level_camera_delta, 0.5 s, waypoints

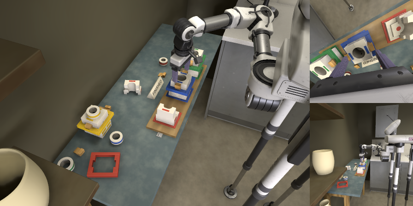R 111 680 790, 3 100 9, -60 9 -79, 82. Base. Camera 830, 0 74 67, 100 0 0

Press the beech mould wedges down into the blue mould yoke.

R506511513490472503500 B500500500
